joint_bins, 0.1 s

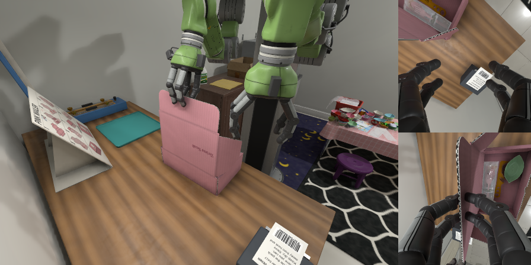R joints -21 23 59 45 43 -135 -113, 665 -17 1078, 34 0 -94, -94 -1 -34, 0, tips 19 -7 147, 18 6 147, -18 6 146, -18 -7 146. L joints 4 41 66 0 53 -136 -12, 669 227 1069, 0 -4 -100, -50 86 -3, 77, tips 18 46 146, 18 -47 147, -18 -47 147, -18 47 147. Torso joints 729. Base. Camera 1019 344 1287, -65 -54 -54, -63 77 -1

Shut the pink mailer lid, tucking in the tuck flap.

123 106 130 154 113 140 122 0 128 128 128 128 128 128 128 128 128 128 128 128 128 129 127 128 128 128 128 156 128 128 128 128 128 128 128 128 128 128 128 128 128 128 128 128
